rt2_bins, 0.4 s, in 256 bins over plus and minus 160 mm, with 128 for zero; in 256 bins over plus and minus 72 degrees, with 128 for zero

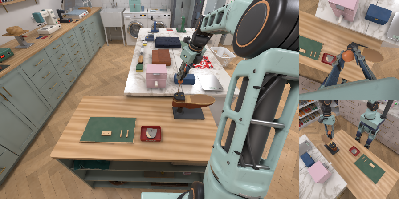R 633 -37 349, 25 12 -96, 55 -83 4, 32. Base. Camera 2 136 765, 72 1 -69, 2 -100 0

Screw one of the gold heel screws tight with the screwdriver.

0 132 126 127 125 130 213 255 128 128 128
